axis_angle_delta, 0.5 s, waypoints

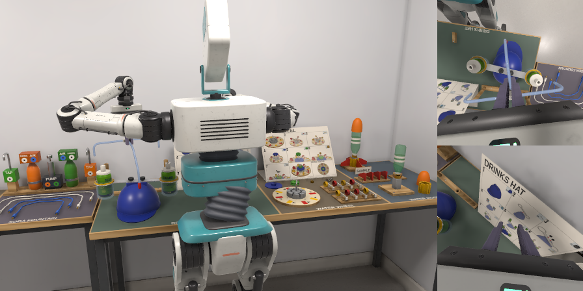R 548 -96 255, 36 21 -91, 51 -86 0, 42. L 370 331 316, -4 0 -100, -25 97 0, 7. Base. Camera -1192 276 693, 94 -21 -26, -22 -97 -1

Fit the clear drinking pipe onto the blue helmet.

right position: 0.0 0.0 0.0
left position: -3.0 -1.4 -3.0; rotation: -0.01 0.02 -1.00 21.4; gripper: 0.0
base: 0.0 0.0 0.0
